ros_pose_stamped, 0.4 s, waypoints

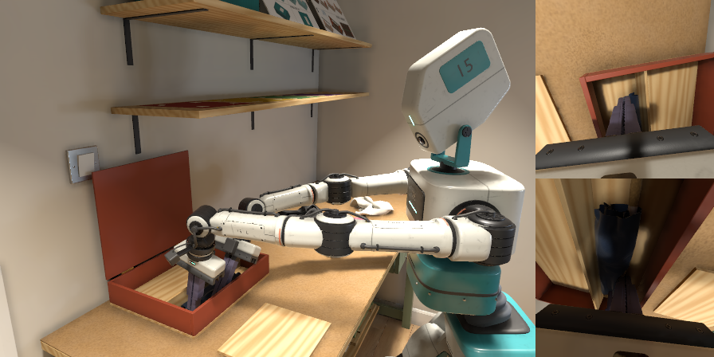R 665 137 25, 29 46 -84, -93 35 -13, 1. L 711 194 32, 21 -17 -96, 91 -34 25, 3. Base. Camera 369 1040 596, 16 -96 -25, -99 -17 -1
right_pose: {position: {x: 0.6653, y: 0.1371, z: 0.0254}, orientation: {x: -0.562, y: 0.776, z: 0.105, w: 0.264}}
right_gripper: {position: 0.0005}
left_pose: {position: {x: 0.7106, y: 0.1944, z: 0.0322}, orientation: {x: 0.817, y: 0.561, z: 0.038, w: 0.128}}
left_gripper: {position: 0.0027}
base: {forward: 0.0000, left: 0.0000, turn_left: 0.000}

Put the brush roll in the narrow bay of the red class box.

right_pose: {position: {x: 0.6656, y: 0.1368, z: 0.0245}, orientation: {x: -0.563, y: 0.777, z: 0.104, w: 0.264}}
right_gripper: {position: 0.0052}
left_pose: {position: {x: 0.7139, y: 0.2033, z: 0.0318}, orientation: {x: 0.816, y: 0.562, z: 0.047, w: 0.127}}
left_gripper: {position: 0.0037}
base: {forward: 0.0000, left: -0.0001, turn_left: 0.000}
